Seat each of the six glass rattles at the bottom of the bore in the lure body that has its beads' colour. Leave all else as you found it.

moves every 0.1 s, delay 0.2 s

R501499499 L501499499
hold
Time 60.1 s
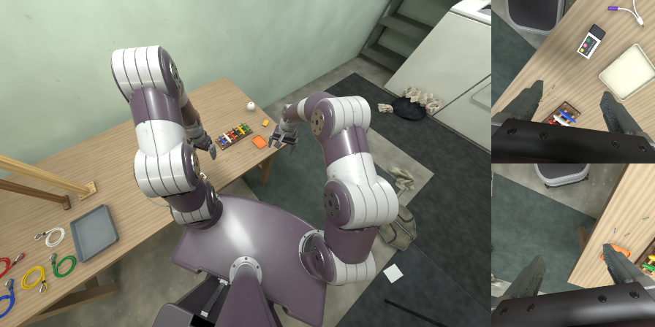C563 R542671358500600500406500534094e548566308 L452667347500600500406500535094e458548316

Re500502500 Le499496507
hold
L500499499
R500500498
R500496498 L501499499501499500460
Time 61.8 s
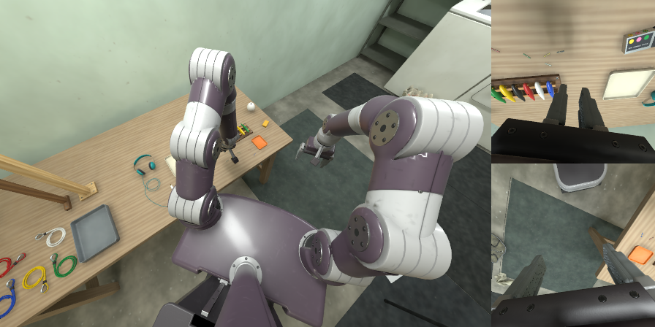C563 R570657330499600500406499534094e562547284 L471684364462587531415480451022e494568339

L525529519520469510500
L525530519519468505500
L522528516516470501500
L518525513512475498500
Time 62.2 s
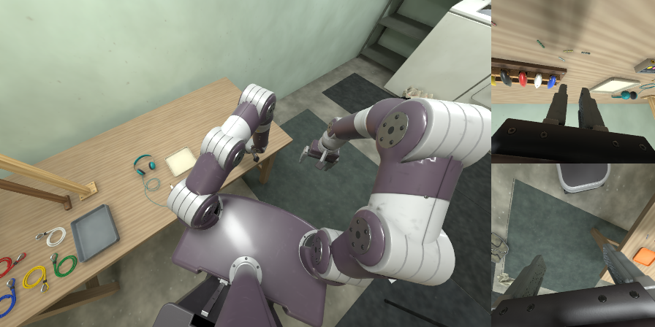C563 R571657329500600500406500534094e562547284 L481696372431566529449485415022e512594341

L512518509508484497500
L506510505504492498500
hold
R500499499 L500501500501500499500
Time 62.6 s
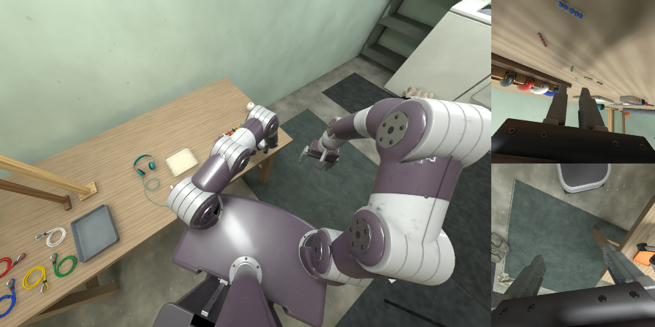C563 R571657328500600500406500534094e562547284 L488705377424564516478499402022e513608342

R500499499
hold
hold
hold
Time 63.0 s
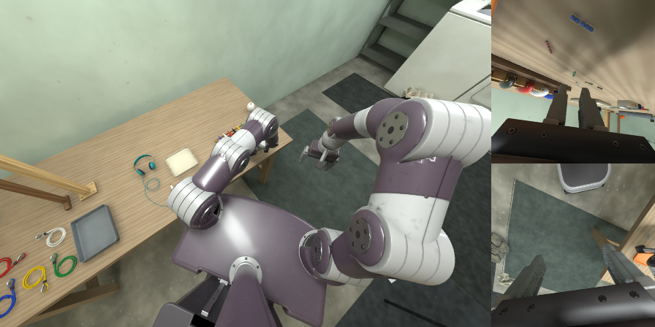C563 R571657328500600500406500534094e562547284 L488706377425564516479500402022e513608342

R499499499
R499498498 L499498499
hold
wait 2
L500501500500499500493
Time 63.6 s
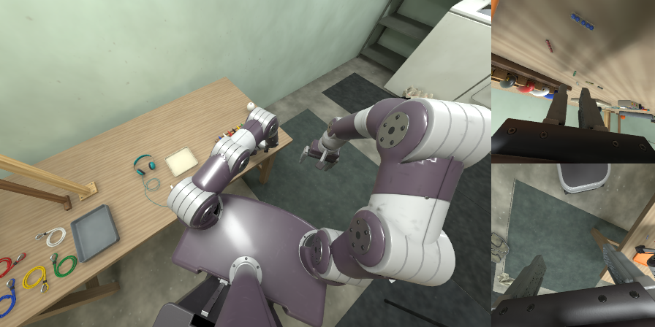C563 R571657328500600500406500534094e562547284 L488706377425564516479500402022e513607342

L500502500
L501504500
L502504500500499500500
L502504500
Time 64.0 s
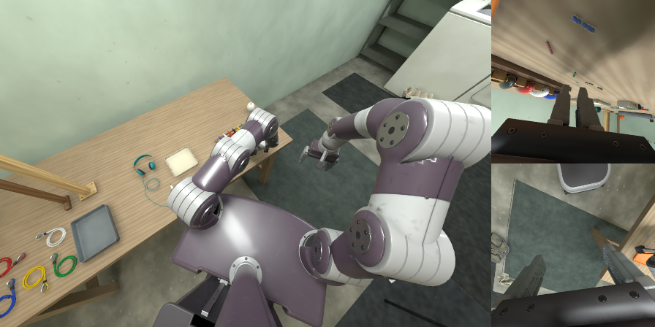C563 R571657328500600500406500534094e562547284 L488707378425564515480500402015e513609342

L502504500500499499500
L501504500500499499500
L500505500
L499505499
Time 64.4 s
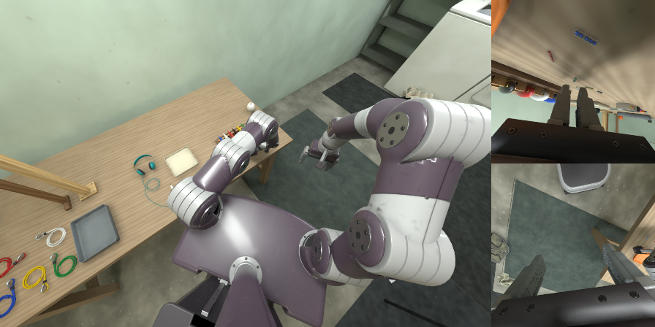C563 R571657328500600500406500534094e562547284 L489709378425565514482500402015e513612342

L499504499
L500504499
L500504499
L499504499
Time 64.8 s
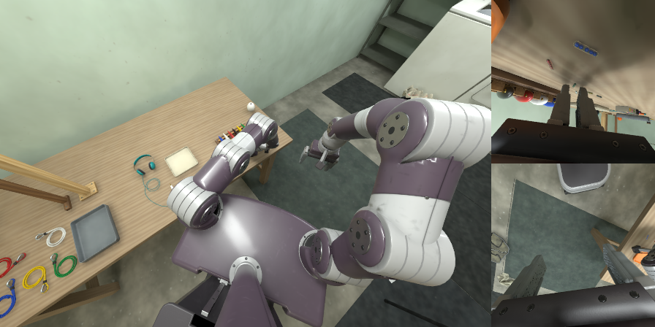C563 R571657328500600500406500534094e562547284 L489711378425565513482500402015e513614342

L499499499
hold
hold
hold
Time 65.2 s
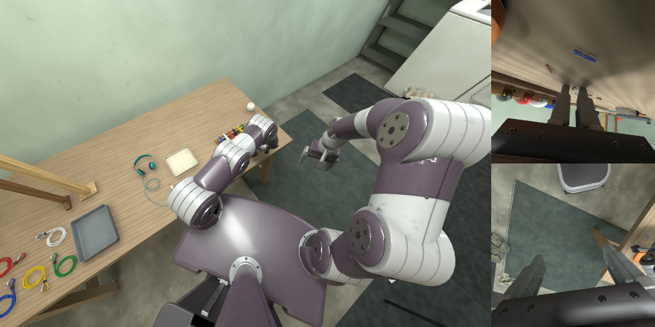C563 R571657328500600500406500534094e562547284 L489712378425564514482500402015e513615342

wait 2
L499499500
L498499500
L496498501
L496499500
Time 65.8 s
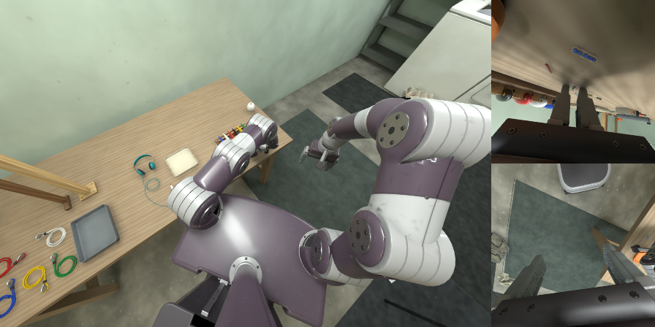C563 R571657328500600500406500534094e562547284 L489712378425565514482500402015e512614342

L498500500
hold
hold
L500500499500500500485
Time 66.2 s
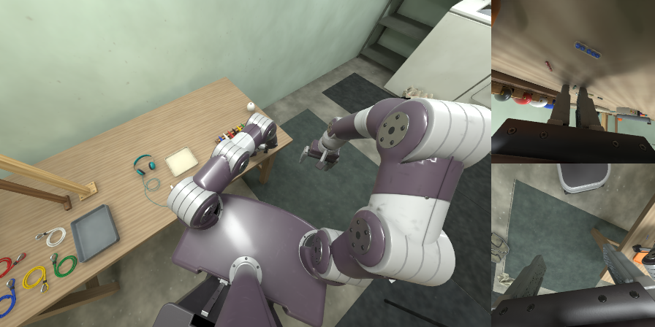C563 R571657328500600500406500534094e562547284 L488712378425565513482500402015e512614342

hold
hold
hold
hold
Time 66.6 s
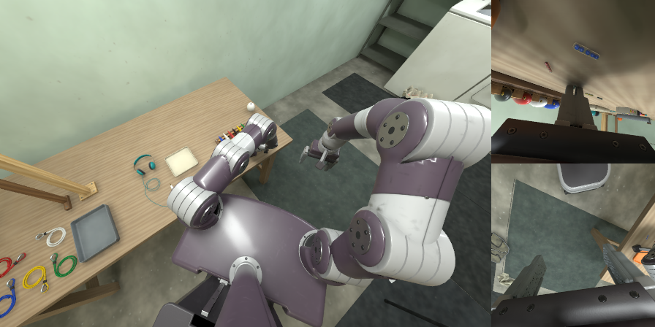C563 R571657328500600500406500534094e562547284 L488712378425565513482500402003e512615342

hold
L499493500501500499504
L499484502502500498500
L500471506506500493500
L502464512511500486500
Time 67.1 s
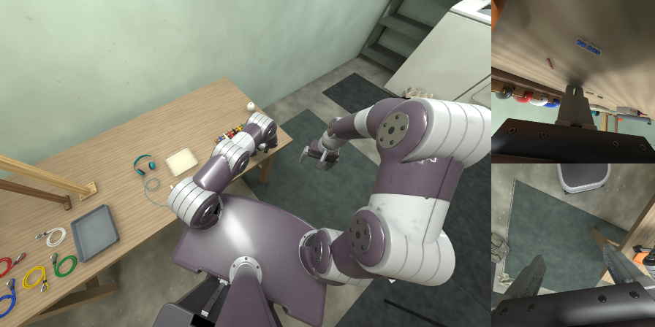C563 R571657328500600500406500534094e562547284 L488709379426565515482501402003e512611342

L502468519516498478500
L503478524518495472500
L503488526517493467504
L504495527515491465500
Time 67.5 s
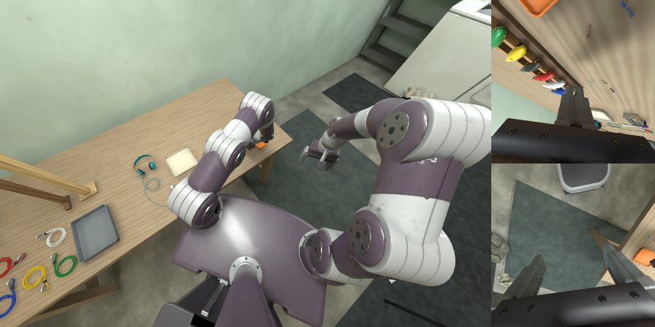C563 R571657328500600500406500534094e562547284 L489697387447580528489527404004e505589344

L504498528512490464500
L504499527509489464500
L503498523506491468500
L503498518503492474500
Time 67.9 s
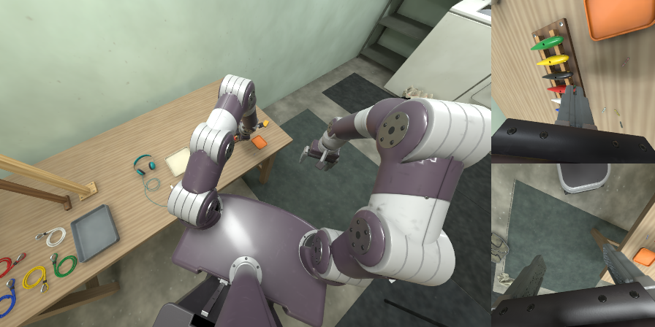C563 R571657328500600500406500534094e562547284 L491696398486591539521541411003e490581347

L502499516502493476500
L502500519500493473500
L503501523498492467500
L504504526497493466500
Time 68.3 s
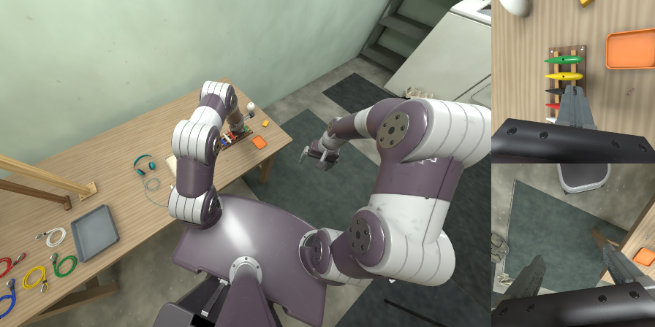C563 R571657328500600500406500534094e562547284 L493696406516590541545530416003e477587343

L503509524497496469500
L501510517498498478500
L500507509499499487500
L500503503
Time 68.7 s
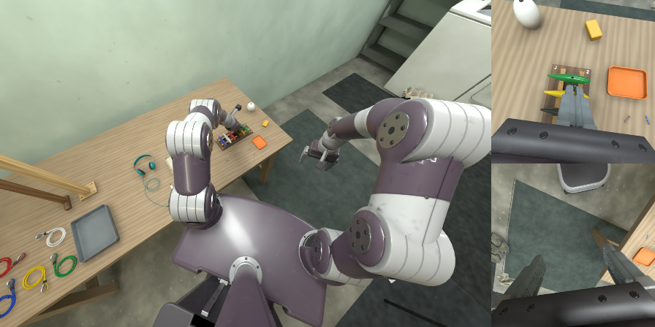C563 R571657328500600500406500534094e563547283 L494700414548579537558503419003e466603345

L501501500
hold
hold
hold
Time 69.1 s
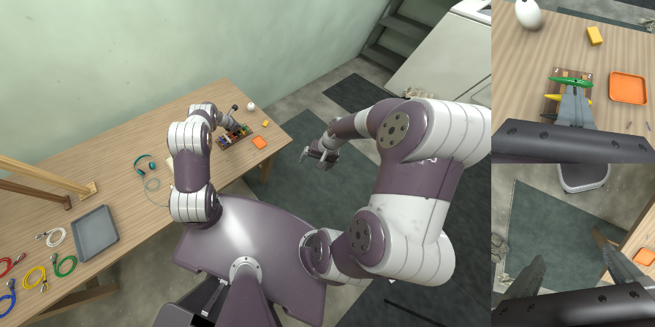C563 R571657328500600500406500534094e562547284 L494701416552577538559500419003e464606346

hold
hold
L501499499
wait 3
L502499499
L503500500
L505501501
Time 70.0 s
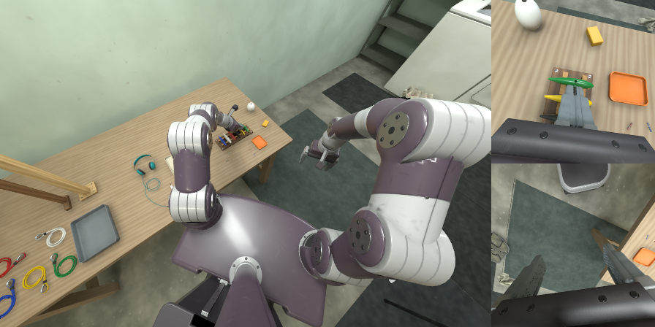C563 R571657328500600500406500534094e562547284 L495701416552577538559500419003e465606346

L505501501
L505500501
L504500501
L504501501
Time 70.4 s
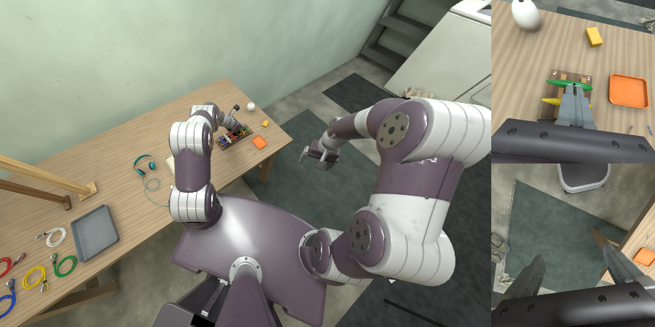C563 R571657328500600500406500534094e562547284 L497702417552577538559500419003e466607347

L504501501
L504502501
L502503500
L500504499
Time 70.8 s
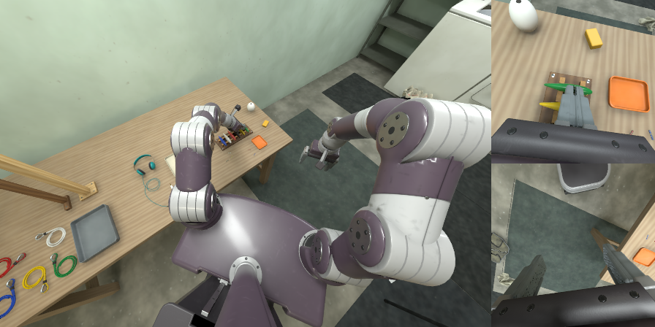C563 R571657328500600500406500534094e562547284 L498703417552577538559500419003e467609347

L500505499
L500503499
hold
hold
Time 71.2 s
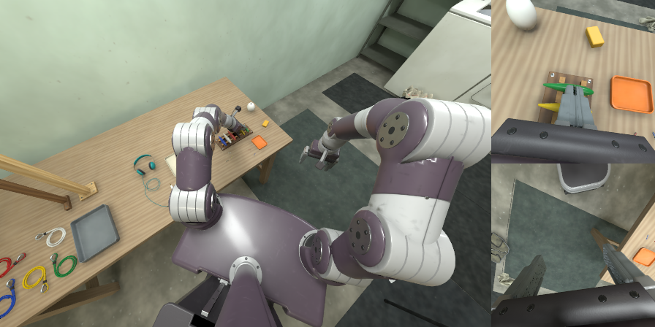C563 R571657328500600500406500534094e562547284 L498705418552577538559500419003e467611348

L501499499500500499510
L501499499500500499508
hold
L499494498501500501500
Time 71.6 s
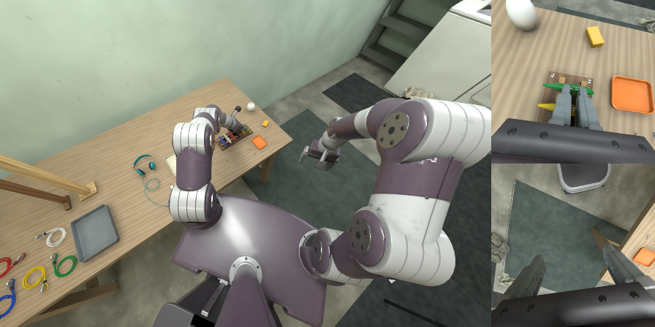C563 R571657328500600500406500534094e562547284 L499705418552576538559500419011e467611348

L499486497501501502511
L498479494502505507500
L497476489504510514500
L495481483506517522500
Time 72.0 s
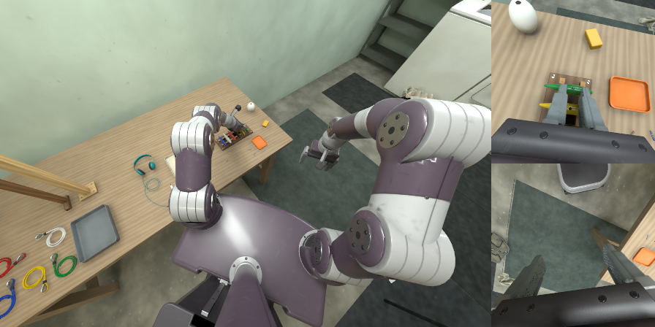C563 R571657328500600499406500534094e562547283 L498701417550578538556504418022e467605347

L493490479509522528500
L492497477510526530500
L491499476510528530500
L491500476509529530500
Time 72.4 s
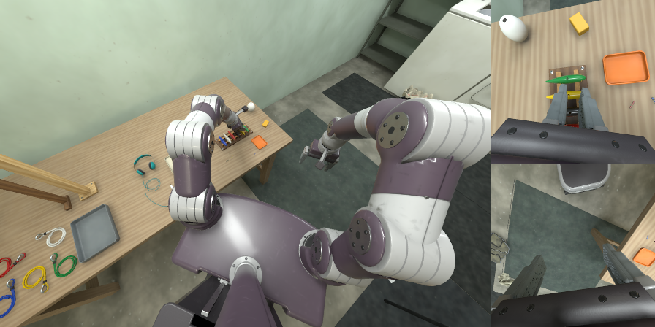C563 R571657328500600499406500534094e562547284 L495696410534587536530527408022e471595344

L491500476509530529500
L492499476509531527500
L491500475509532526500
L490500475509533525500
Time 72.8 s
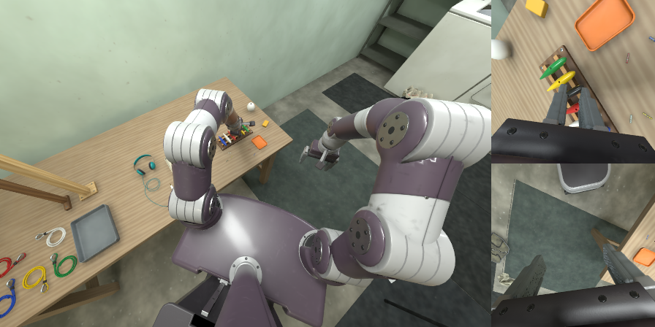C563 R571657328500600499406500534094e562547284 L491696400510591540469542414022e478585339

L490500476508533524500
Re500501501 L490500476508534523500e505493499
L491500476509535522500
L491500477510536519500
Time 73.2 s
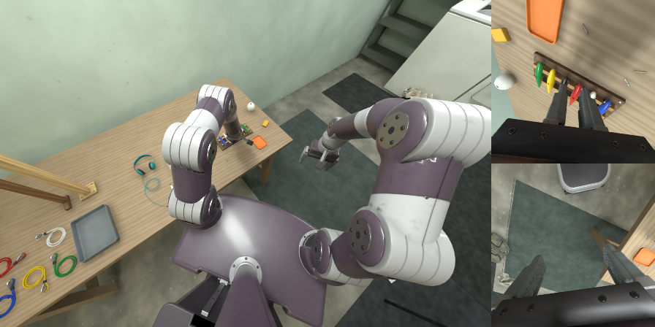C563 R571657328500600499406500534094e562547284 L487696390501587549421531447022e480581337

L491500477510536517500
L490503477511536515500
L490508477513537512500
L491518479515534508500
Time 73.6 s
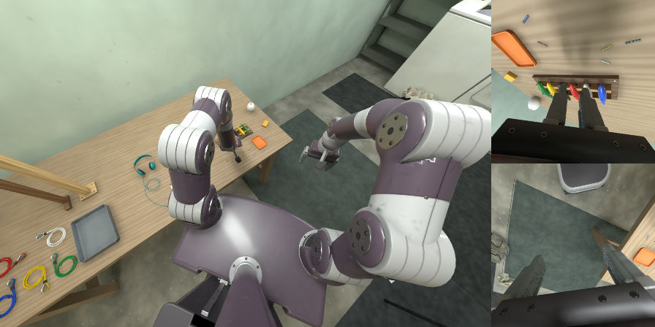C563 R571657328500600500406500534094e562547284 L484696381509580560401512499022e476582335

L492527481517529503500
L495527485514519499500
L497520490509510498500
L498510495504504499500
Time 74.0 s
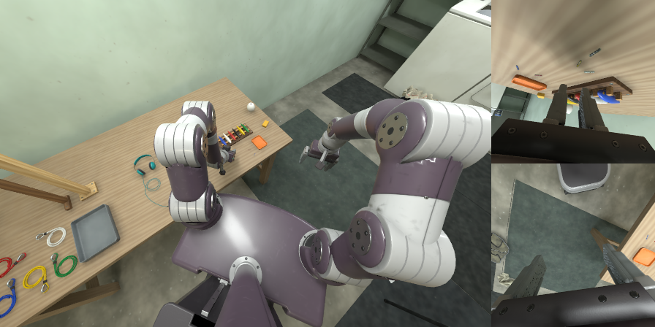C563 R571657328500600500406500534094e563547284 L481706373531567567409501541022e462598337

L499503498
hold
hold
L500499499500500500493
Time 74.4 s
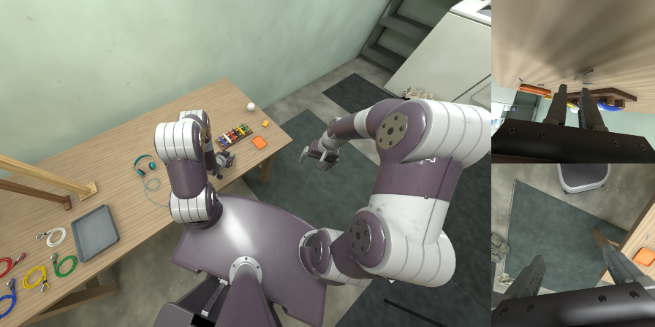C563 R571657328500600500406500534094e562547284 L480709372534564569410500545022e460603337

L500500499
L500502498500501500500
L500503498
L499503498500502500500
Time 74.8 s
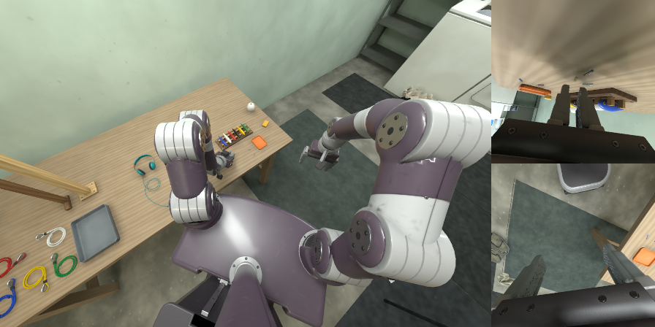C563 R571657328500600500406500534094e562547284 L481709372535564568411500545015e459603337

L499503499
L500504499
L500504499
L500504499
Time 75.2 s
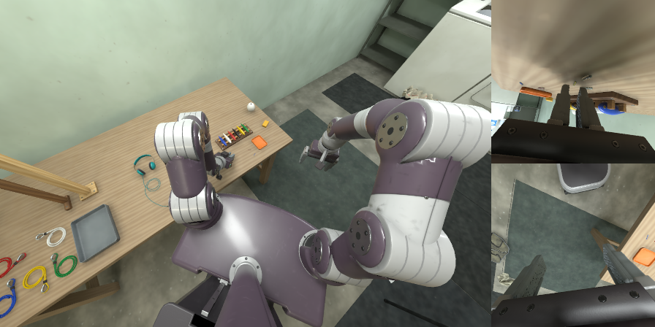C563 R571657328500600500406500534094e562547284 L480711372536564568412501547015e458605337

L500504499
L500505499
L500499499
hold
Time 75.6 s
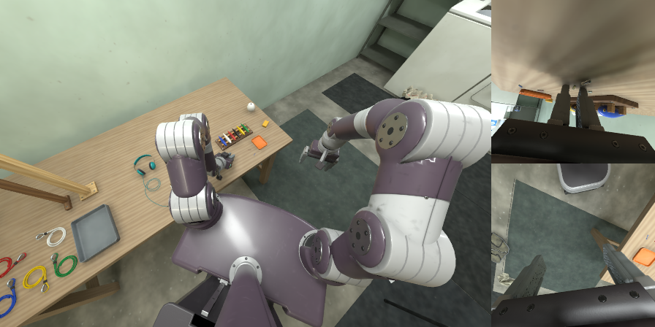C563 R571657329500600500406500534094e562547284 L480712372536564568412500547015e458606337

hold
hold
hold
hold
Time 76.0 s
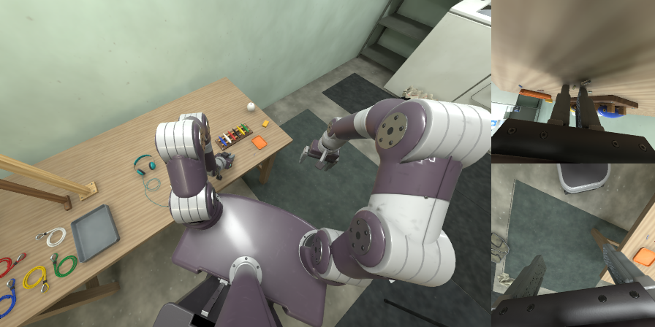C563 R571657328500600500406500534094e562547284 L480712372536564568412501547015e458606337

L500499499500500500485
hold
hold
hold
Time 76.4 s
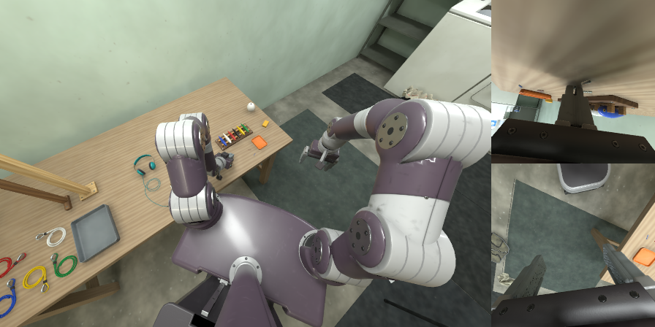C563 R571657328500600500406500534094e562547284 L480712372536564568412501547003e458606337

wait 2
L500492500500499501504
L501484501498498501500
L502472504494494503500
L502464508489487504500
L503468512486478503500
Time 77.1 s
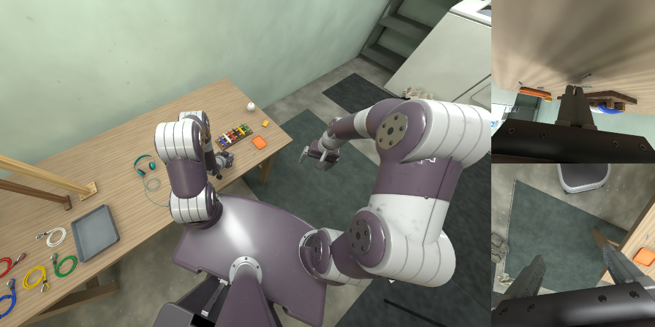C563 R571657328500600499406500534094e563547284 L480708372534566567410501544003e462598336

L505477515484470501500
L506488516485465496500
L506495517487464491500
L505498517490464488500
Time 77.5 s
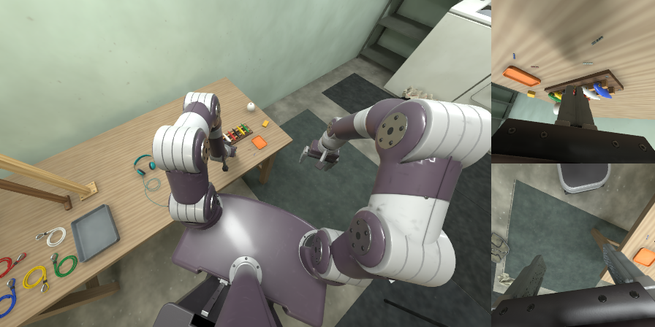C563 R571657328500600500406500534094e562547284 L481697377513578561402503518003e472583335

L504498517491465486500
L504499516491466483500
L504499517492467482500
L504498517492468481500
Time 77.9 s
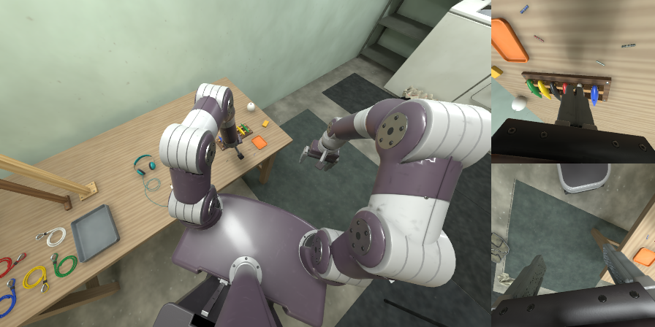C563 R571657328500600500406500534094e562547284 L483696384497587549408517465003e480579336

L504498517493468479500
L504499518493468478500
L503499517493470477500
L503498517493471476500
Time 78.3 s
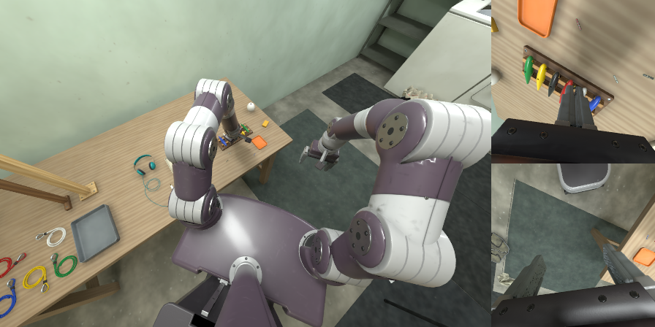C563 R571657328500600500406500534094e562547284 L485696393503593537449533421003e477580342

L503497518494471475500
L503498518494472475500
L503499517493473474500
L503500517493473473500
